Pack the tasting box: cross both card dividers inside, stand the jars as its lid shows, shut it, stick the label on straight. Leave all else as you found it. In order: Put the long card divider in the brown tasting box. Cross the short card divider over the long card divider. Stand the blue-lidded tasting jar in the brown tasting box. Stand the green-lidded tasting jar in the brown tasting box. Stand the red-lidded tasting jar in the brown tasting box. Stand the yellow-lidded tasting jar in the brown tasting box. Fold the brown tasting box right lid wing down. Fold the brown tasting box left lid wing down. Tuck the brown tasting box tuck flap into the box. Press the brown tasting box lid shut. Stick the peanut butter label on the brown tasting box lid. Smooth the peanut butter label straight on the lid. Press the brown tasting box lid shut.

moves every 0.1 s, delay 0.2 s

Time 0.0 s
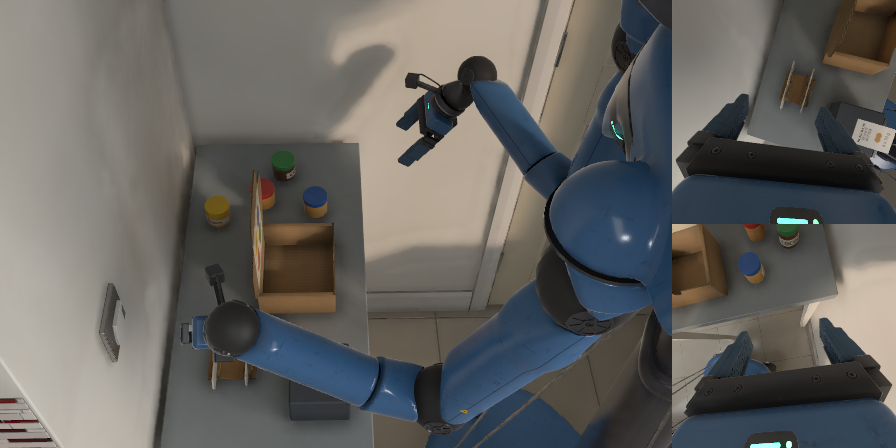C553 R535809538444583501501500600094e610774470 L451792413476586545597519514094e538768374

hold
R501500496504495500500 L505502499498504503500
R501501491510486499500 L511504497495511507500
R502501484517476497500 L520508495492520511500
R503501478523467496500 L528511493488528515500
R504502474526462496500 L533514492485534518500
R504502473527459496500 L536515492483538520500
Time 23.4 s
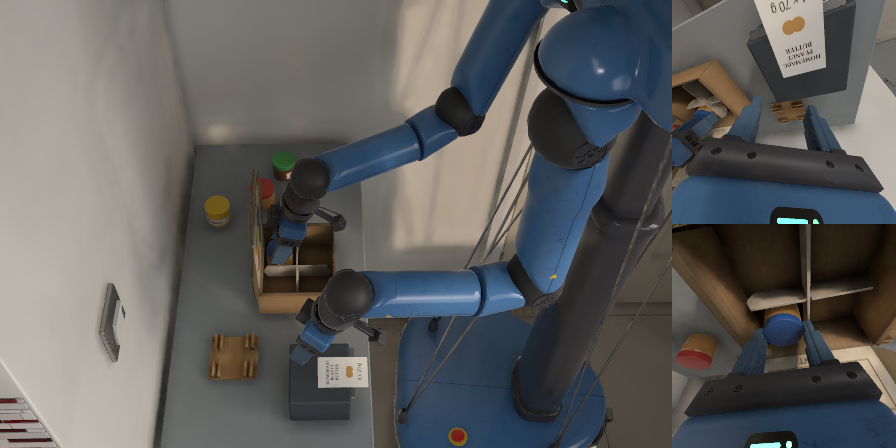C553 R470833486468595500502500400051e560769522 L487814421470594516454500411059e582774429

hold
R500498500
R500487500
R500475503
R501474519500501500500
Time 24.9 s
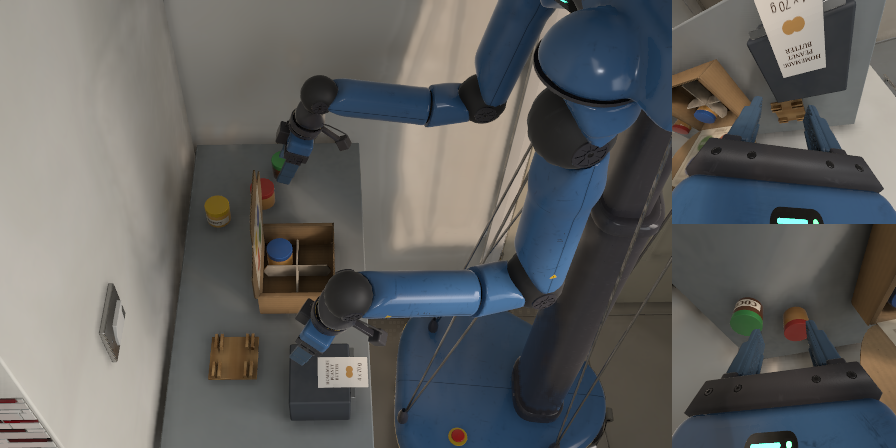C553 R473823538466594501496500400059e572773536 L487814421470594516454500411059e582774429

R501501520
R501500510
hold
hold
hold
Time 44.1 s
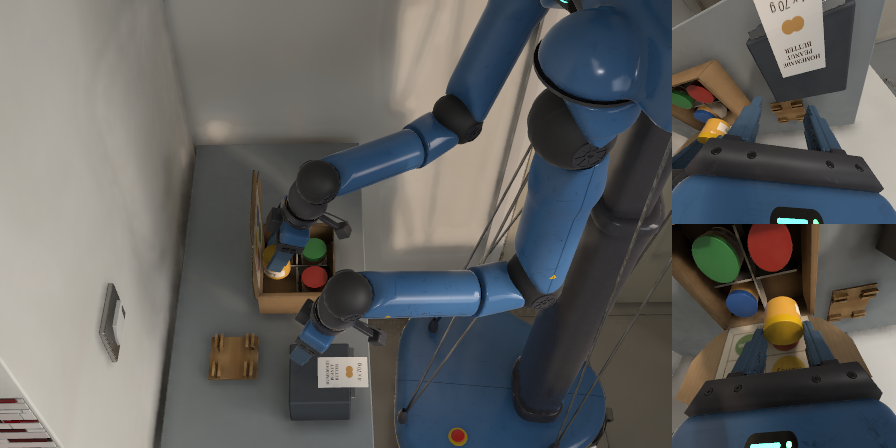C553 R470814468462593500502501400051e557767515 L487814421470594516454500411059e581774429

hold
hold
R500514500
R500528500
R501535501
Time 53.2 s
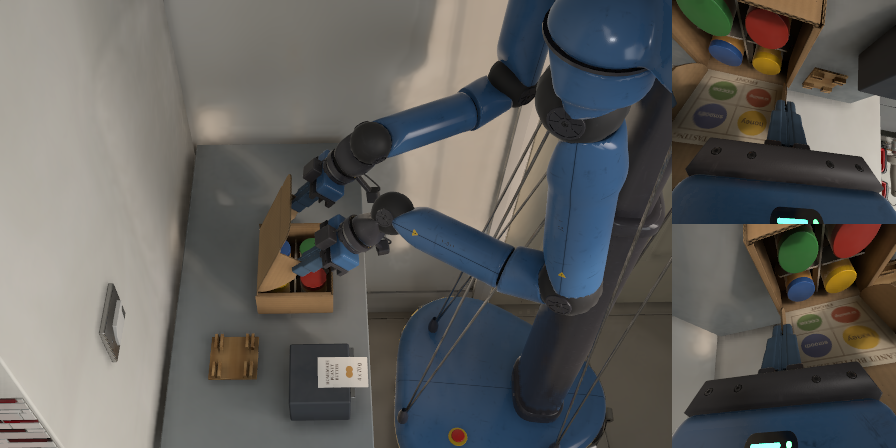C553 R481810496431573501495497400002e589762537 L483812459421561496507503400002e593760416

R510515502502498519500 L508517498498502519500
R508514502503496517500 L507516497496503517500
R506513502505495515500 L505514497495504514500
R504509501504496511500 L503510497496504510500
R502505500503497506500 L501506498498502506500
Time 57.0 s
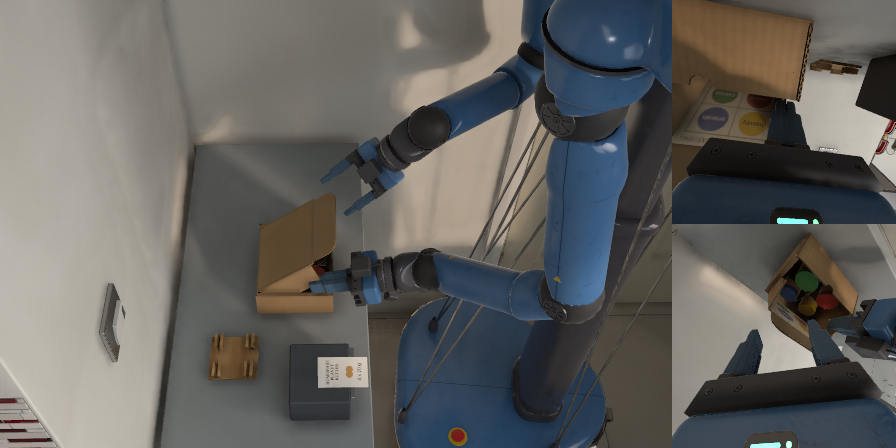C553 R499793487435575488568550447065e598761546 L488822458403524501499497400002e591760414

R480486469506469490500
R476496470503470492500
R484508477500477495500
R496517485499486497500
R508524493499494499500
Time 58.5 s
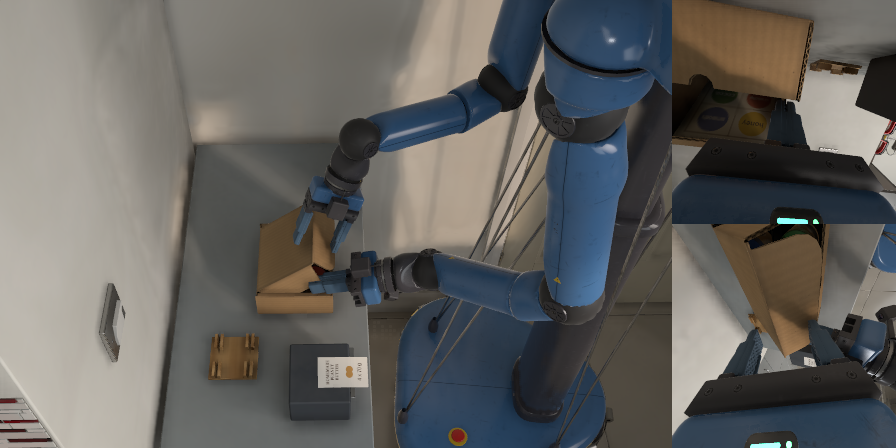C553 R491806472465587465592538501065e581762532 L488822458403524501498497400002e591760414

hold
R499500500500500500500
hold
L500501500499500499515
hold
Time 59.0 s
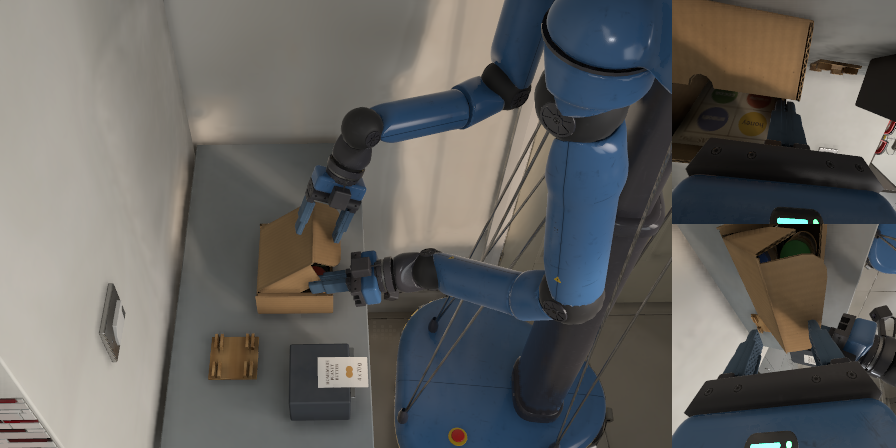C553 R491804474465587465592538501065e582762533 L488822458403524501498496400002e591760414

hold
hold
hold
L500500500500500500500
L502499500
R500500500 L514496500
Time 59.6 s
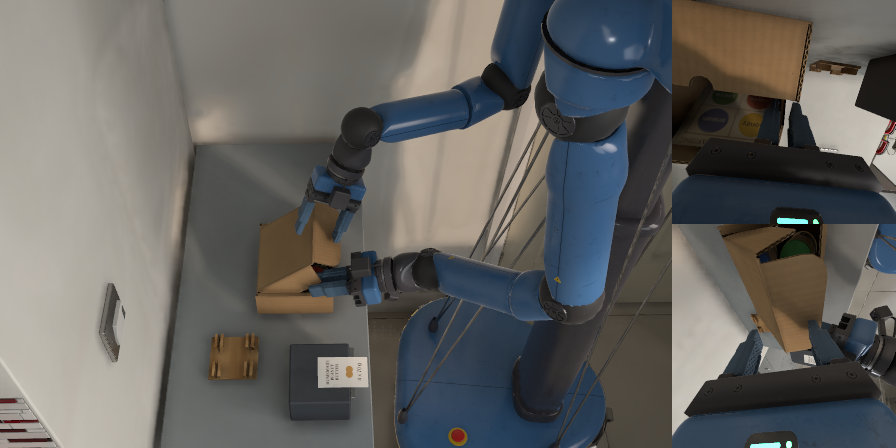C553 R491804474465587465592538501065e582762533 L488823458403524501498496400017e591760414

L525493496
R500500500 L522493479499501499500
L512494466497502497500
L501495474495503495500
L492496490494504493500
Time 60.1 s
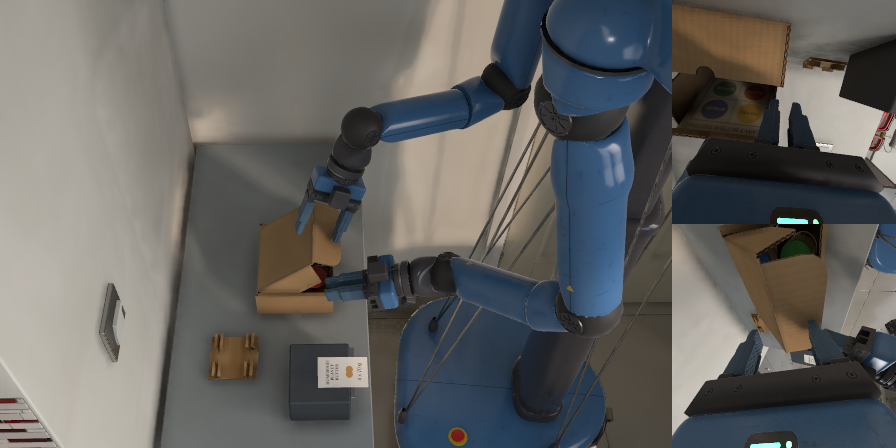C553 R491804474464587465592538501065e582762533 L497820450404527501497494400017e600756405

L486496499494504493500
L486496500494504493500
L487496500494505493500
L487496499494505493500
L487495499494505494500
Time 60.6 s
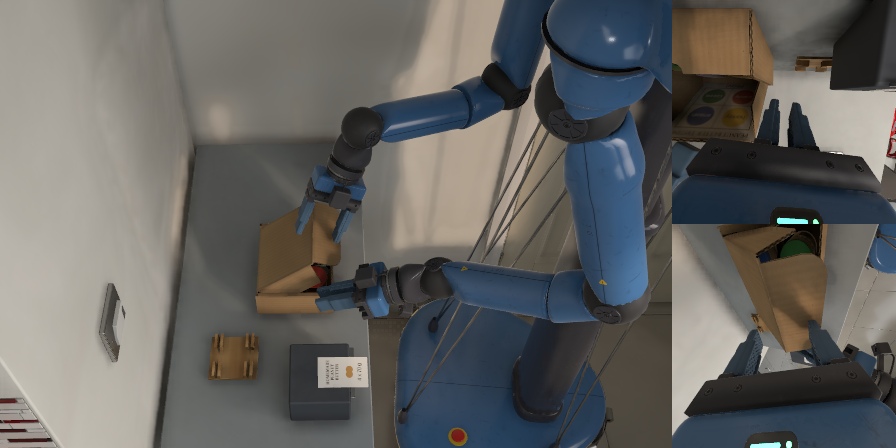C553 R491804474464587465592538501065e582762533 L491818447408539505489485402017e606755411

L488495500494505494500
L488496501494505494500
L488496501495506494500
L488496500495506494500
L488496501495506494500
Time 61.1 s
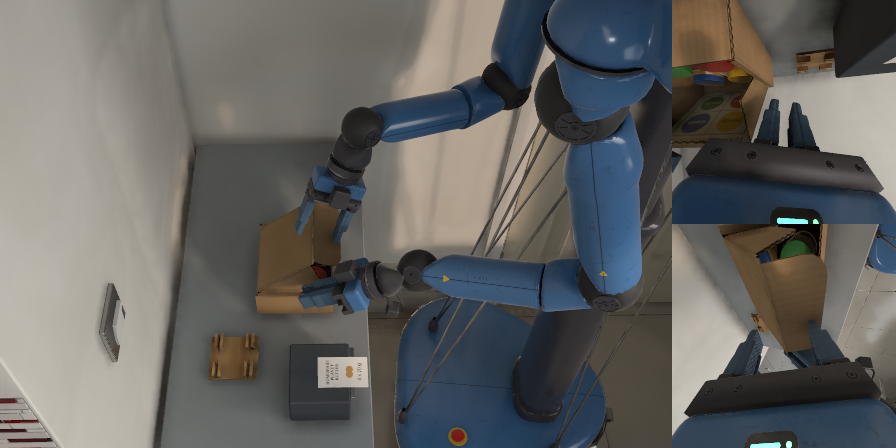C553 R491804474464587465592538501065e582762533 L484815447414550509477477405017e606757417

L489497501495506494500
L488496501495506494500
L482495502492510491500
L473493505489516487500
L468493509488521484500
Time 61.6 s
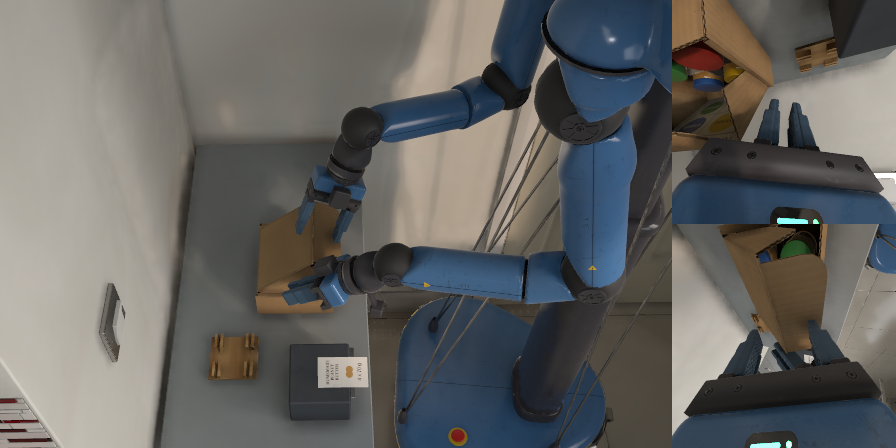C553 R491804474464587465592538501065e582762533 L476813447423563514460470413017e598759423

L467497515487526483500
R500503500 L469504523487529484500
R503509500 L474512533487531485500
R505514500 L479519541488531486500
R506516500 L483524546491531487500
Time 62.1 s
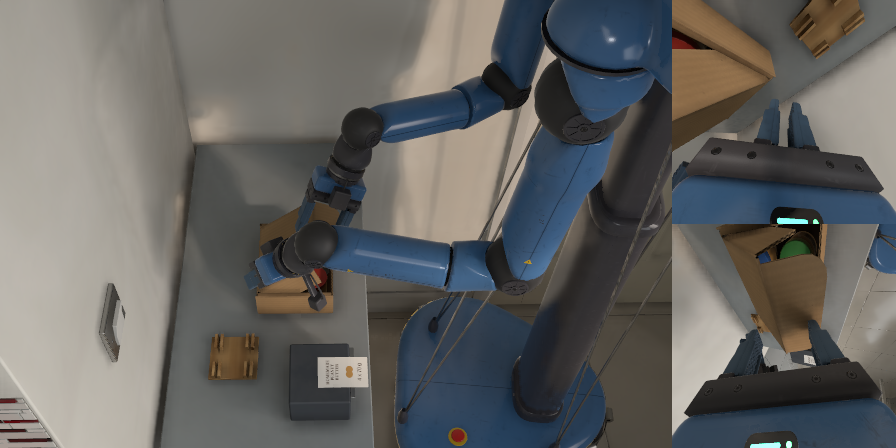C553 R492806474464587465592538501065e582762533 L459814458456586526417472452017e564761430

R505516500 L488526544493529489500
R500514500 L494527533496521492500
R495512500 L500527519498513496500
R492510500500500499500 L506522507
R492509500500499497500 L508515501500501500500
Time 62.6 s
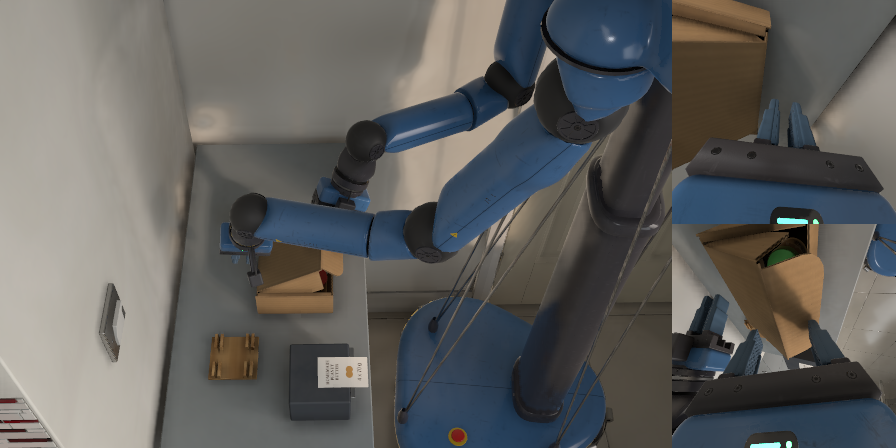C553 R492813474465587465592538501065e583762534 L453828478484594529401485497017e537753439

R492508501500499493500
R491508502501500490500 L501502500
R490509504501500491500
R492509505500500493500
R496509504500500498500
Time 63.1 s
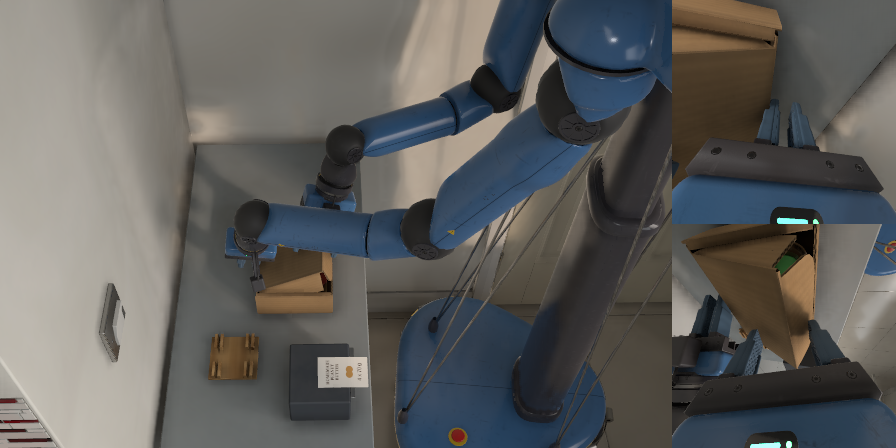C553 R488818475477591465597525502066e574761530 L456832478484594529401484498017e538753439

R501509502
R506510501501500499500
R507508500501500496500
R505505500
hold
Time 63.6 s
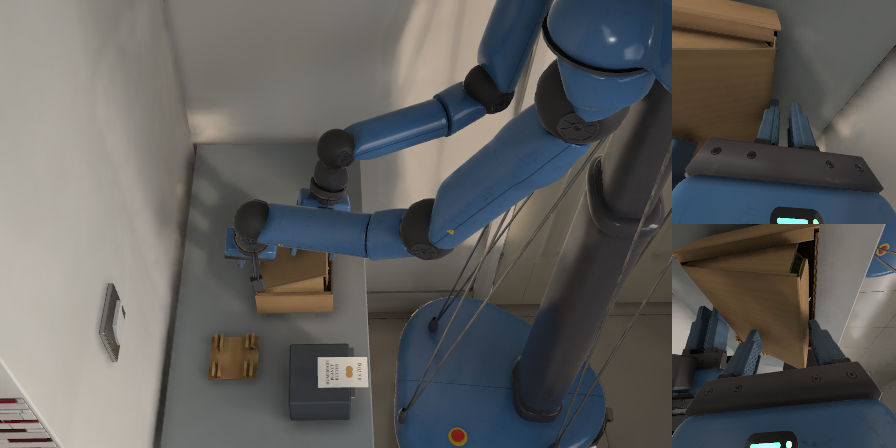C553 R489822476480592465598522502066e573761529 L456832478485594529401484498017e538753439

hold
hold
hold
R511499498502501504500
R520497497504501508500
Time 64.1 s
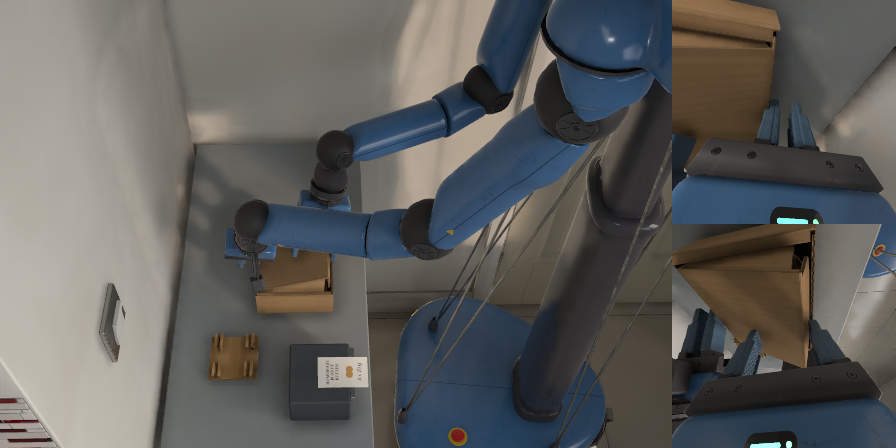C553 R489823476481592465598522502066e573761529 L456832478485594529401485498017e538753439

R524499498503501506500
R523504500
R517512500
R509516500
R504516500
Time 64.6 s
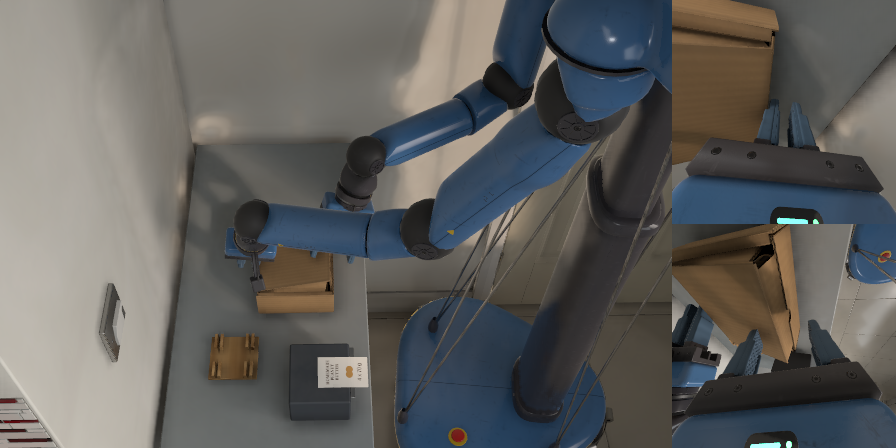C553 R499824475472591469595530502065e584762534 L456832478485594529401484498017e538753439

R502514500
R501508500
R501502500
hold
hold
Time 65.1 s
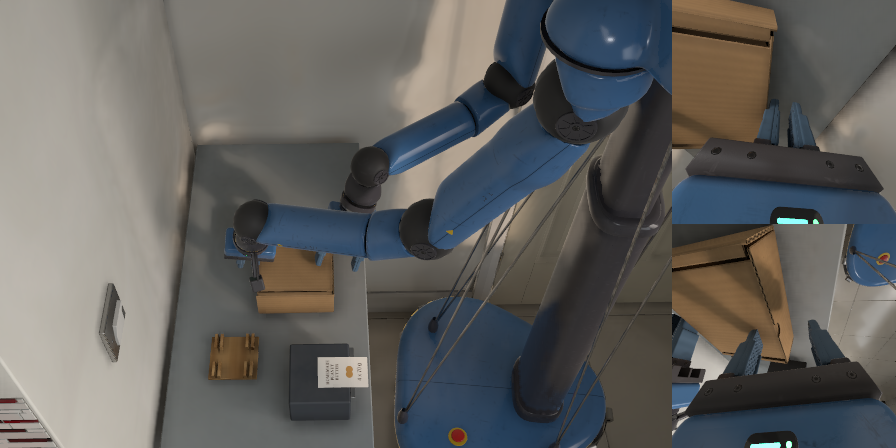C553 R500830475472591469596530502065e584762534 L455832478485594529401485498017e538753439

R497491500 L499490500
R494481500 L497480500
R493474499 L496475499
R493474499 L497474499
R494479500501500500500 L497479500
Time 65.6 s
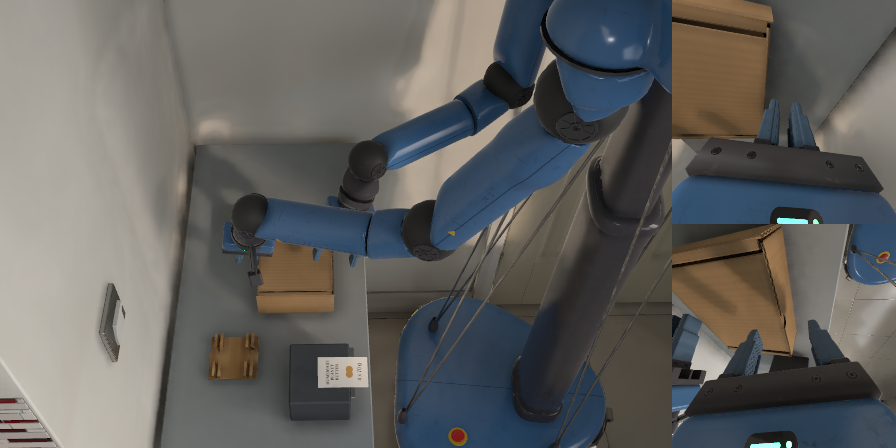C553 R498823475473591469596529502065e583762534 L454825478485594529401484498017e539754439

R496486500 L498486500
R498492500 L499493500
hold
hold
hold
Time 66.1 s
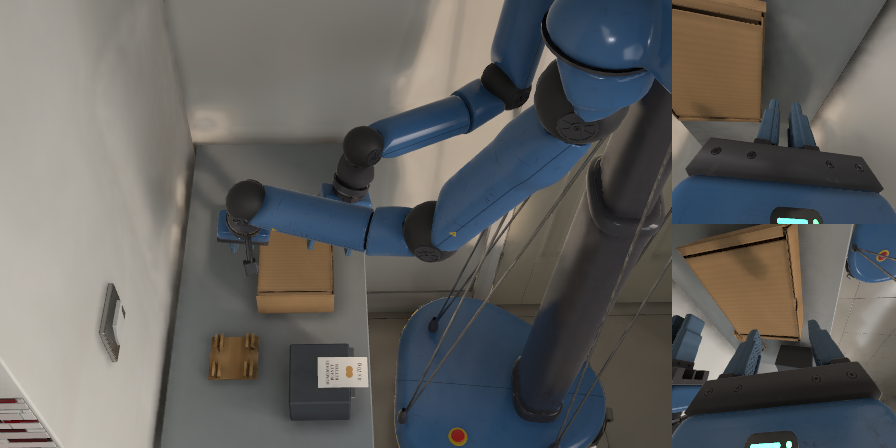C553 R496816475473591470596529502065e582762533 L454818478485594529401485498017e539754439

B499500500
B490500500
L500499500 B476500500
L503498500500500500500 B463500499
B460500499
B469500500
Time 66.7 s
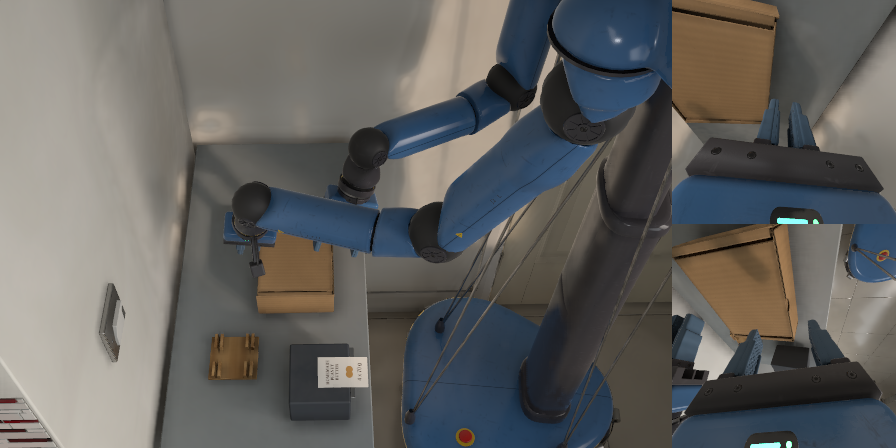C553 R504817475473592470596528502065e591762532 L461819477486595529401486498017e548754438

B485500500
hold
L488507501
hold
R499501500
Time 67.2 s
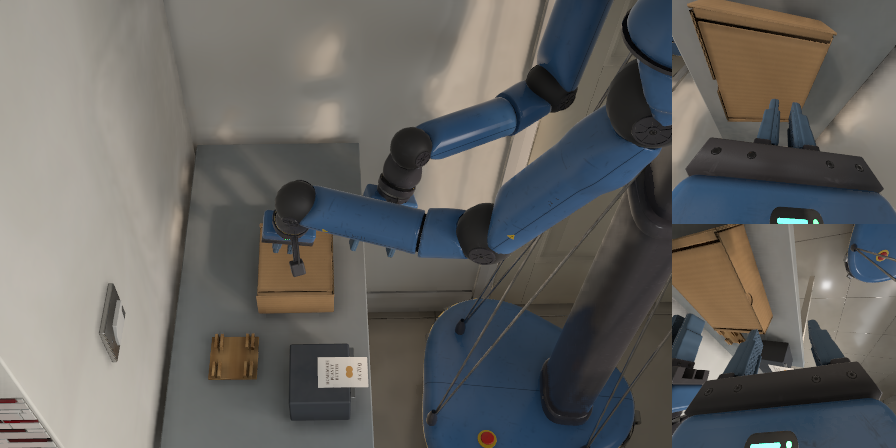C553 R515816474472591470595530502065e600762531 L472818477485594529401485498017e557754437

hold
hold
hold
hold
hold
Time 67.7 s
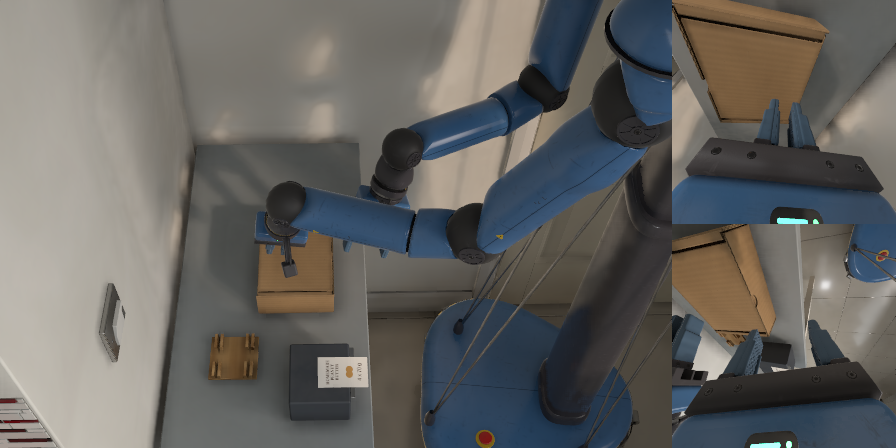C553 R515816474472591470596530502065e599762531 L472817477485594529401485498017e556754437

R496488500 L492504487498497503513 B500500500
R495474500501500500500 L490503472496493507500
R485474501503501500500 L488502457495490510500
R472481502505502500500 L484502446493487513500
R461492503507502500500 L480504439493485516500
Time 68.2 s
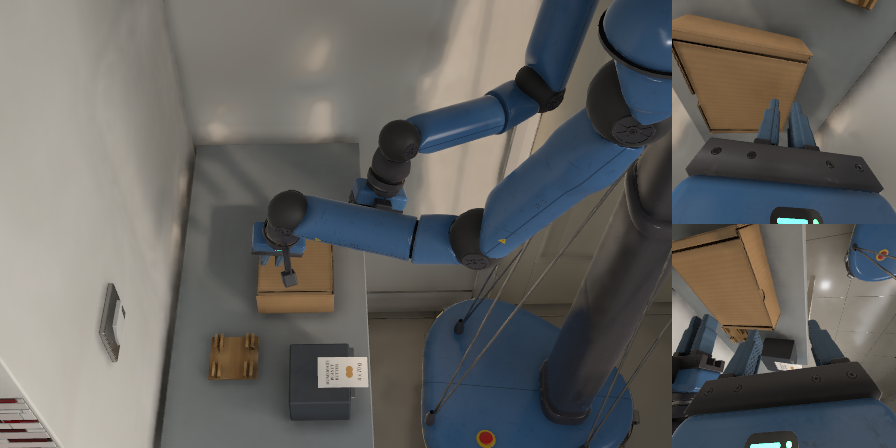C553 R511808474473592472596529502065e596762530 L467819466474594523404476490017e560755434

R455502503507502500500 L478505437493485517500
R453505503507502500500 L482502435492486517500
R455504504507502500500 L488498434491487517500
R457503504507502500500 L494494433490488517500
R458502503507502501500 L498491433489488517500
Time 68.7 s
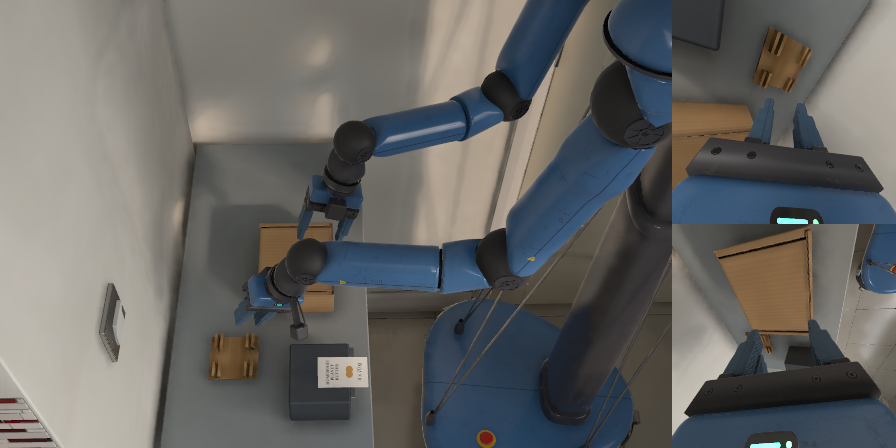C553 R487808476472595485596528502065e575757520 L457820431444583499421446472030e570759427

R459502503507502501500 L502489433489489517500
R461502503507502501500 L506488434488491517500
R469502502506501501500 L511487435487492517500
R479501501 L515485437486493517500
R490500501501501500500 L521483439485495517500
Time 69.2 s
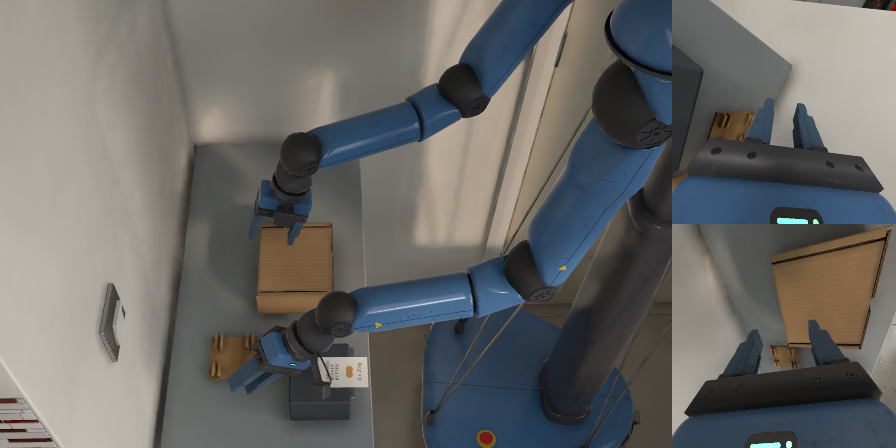C553 R466810477471596498596529503065e555745512 L459814394424558472448419474030e581761424

L529483443483497516500
L538487450482501516500
L544491459481506515500
L547501477484511511500
L546512496487516507500
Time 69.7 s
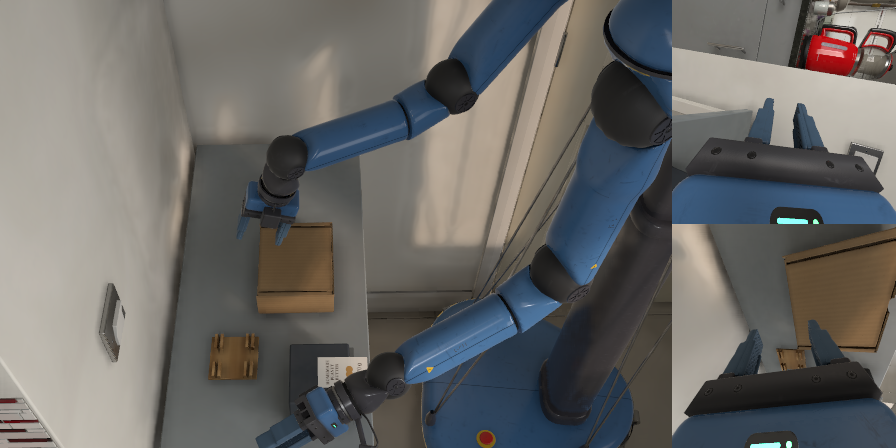C553 R463810477471596499596529502065e552743511 L476808366411521459476403502030e592762426

L544521515492519504500
L542528530498522503500
L540530543503524502500
L537526549506525501500
L535521553509526501500
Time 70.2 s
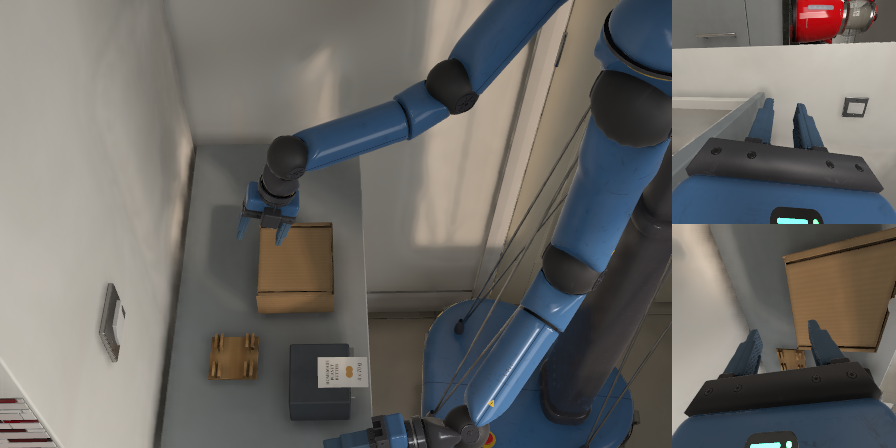C553 R463810477471596499596529502065e552743511 L498818373401510489488403519030e595762429

L534515555511526502500
L530507549510523502500
L524501540509520502500
L518498530507515502500
L511498519504510502500
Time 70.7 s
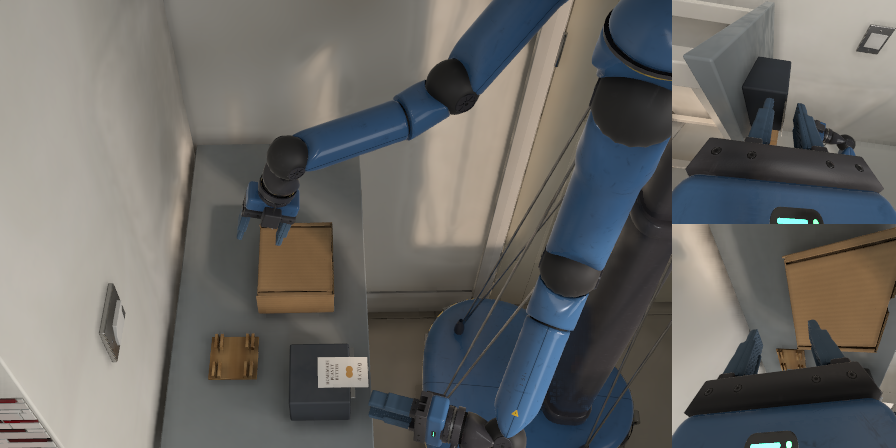C553 R463810477471596499596529502065e552743511 L518826403407504537497400504030e594762427

L506499510502506501500
L502499503
hold
hold
L488499506
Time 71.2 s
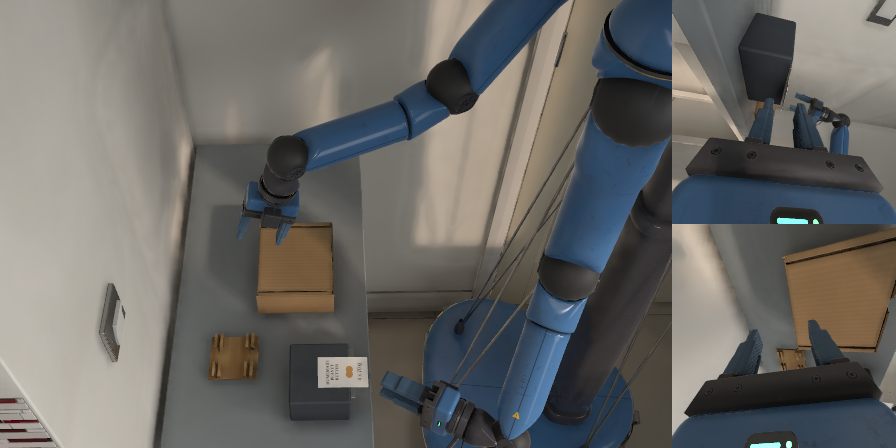C553 R463810477471596499596529502065e552743511 L521826408411501546499400500030e593762426

L477499512
L477500513
L482500509
L490500505
hold
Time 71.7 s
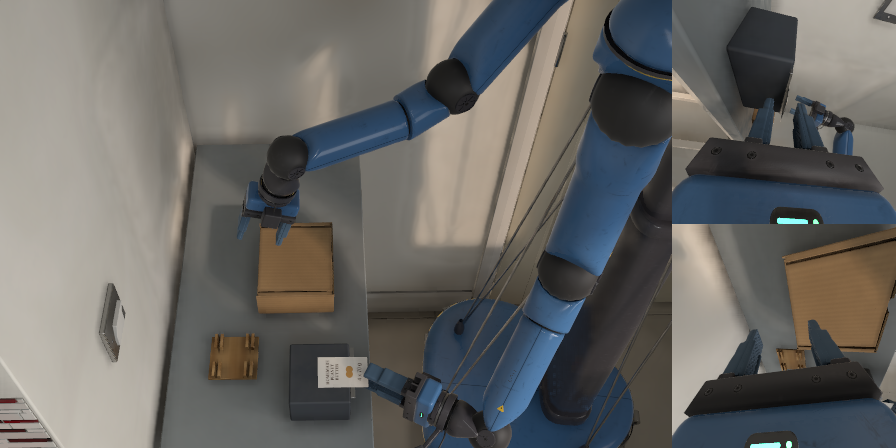C553 R463810478471596499596529502065e552743511 L512826413411501547499400500030e593762426

hold
hold
R500500500500500500460 L500499500500500500470
R500500500500500500460
R500500500500500500460
hold
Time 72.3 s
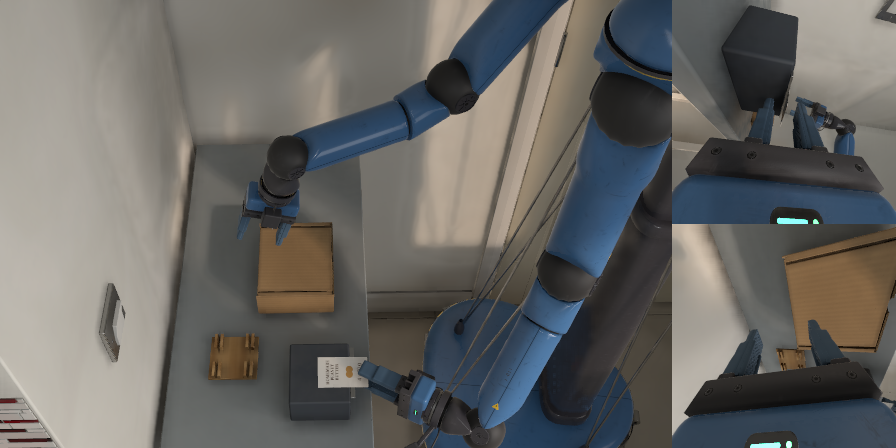C553 R463810477471596499596529502065e552743511 L511826413411501546499400500030e593762426

R500500500500500500466
hold
hold
hold
L500500500
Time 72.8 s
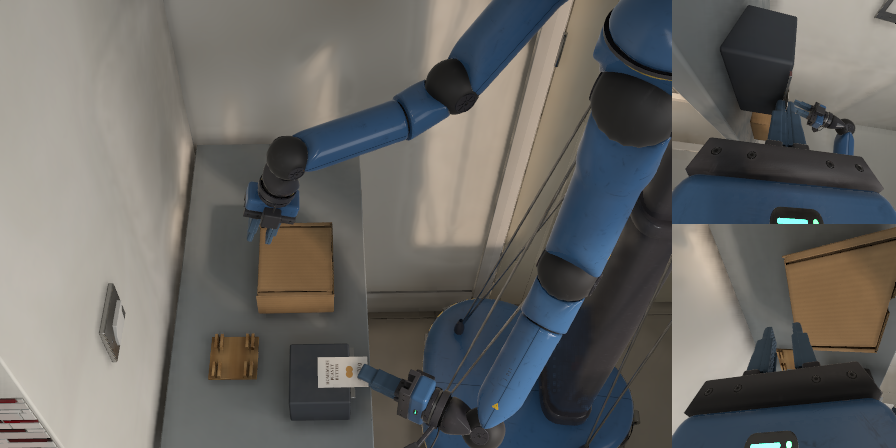C553 R463810477471596499596529502017e552743511 L511825413411500546500400500000e593762426

L499496500500500500500
L497491500
L492485500500500503500
L486481500500500505500
L483479500500500506500
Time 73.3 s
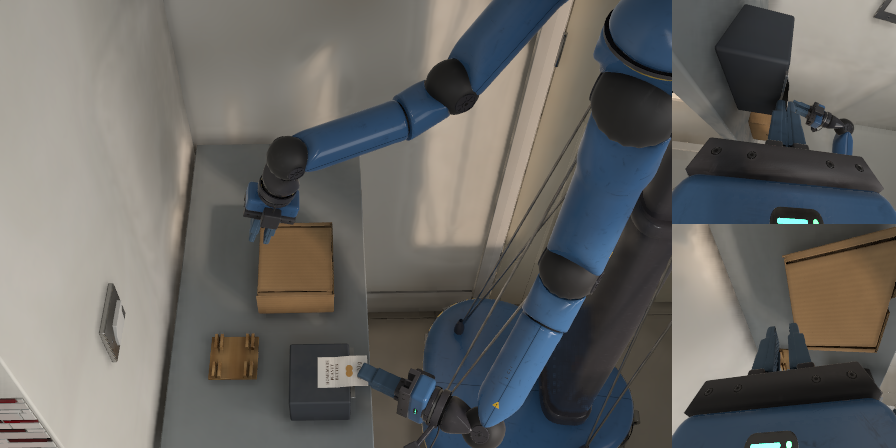C553 R463810477471596499596529502017e552743511 L510823413411500546500400500000e594762427

L483479500500500507500
L484478499500500507500
R501499500 L486478501500500506500
L490483512500500502500
L494491527500500498500
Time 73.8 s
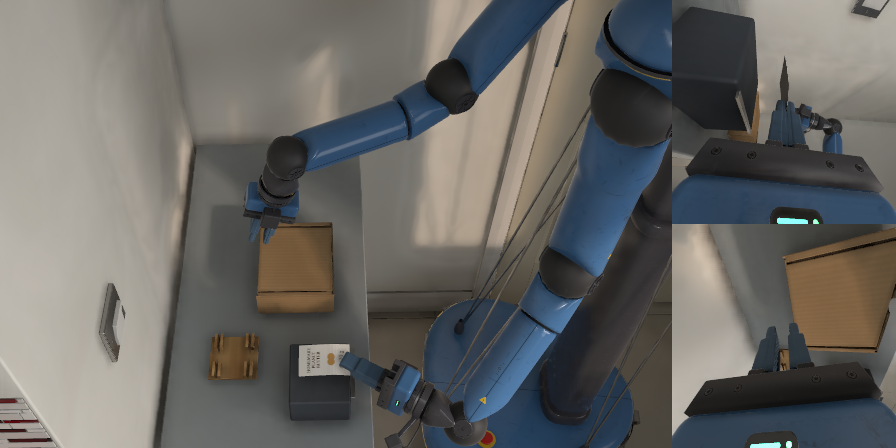C553 R463810477471596499596529502017e552743511 L501811413412490547512401500000e594762427

L494500541500500495500
L491507550500499493500
L489510554500499492500
L490511553500500491500
L490510552500500491500
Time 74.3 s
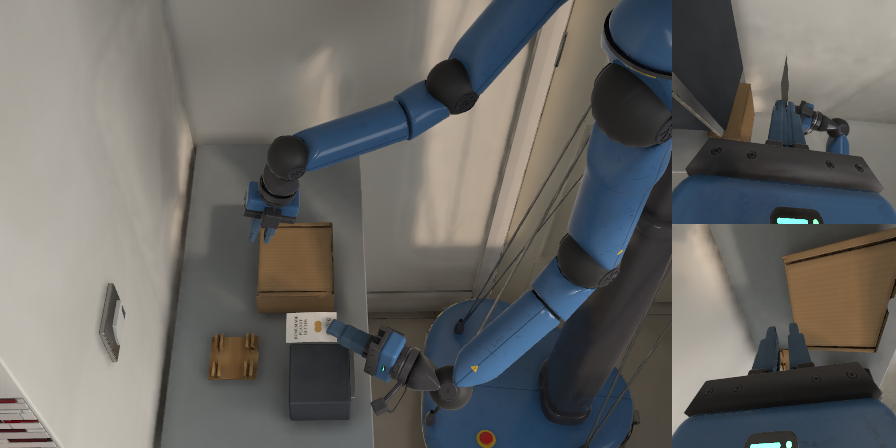C553 R463810478471596499596529502017e552743511 L496810433411496546505400500000e605761431

L490511551500500491500
L490511550500500491500
L490510549500500490500
L492509546500500490500
L492508542500500491500
